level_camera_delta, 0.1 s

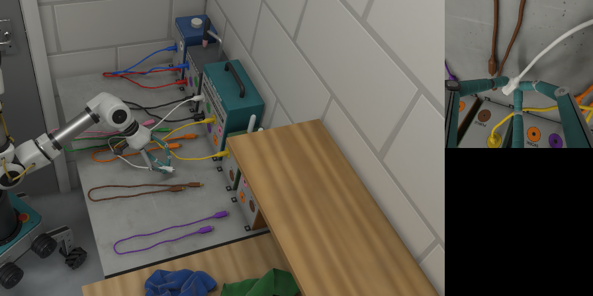R -27 1314 1043, 56 83 0, 0 0 100, 8, tips 0 -24 198, 3 1 200, -4 1 200. Base. Camera 1372, 10 75 65, 99 -13 0

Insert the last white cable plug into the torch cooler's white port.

R500441501500497500526t500522493i467482482m534482481 B500500500
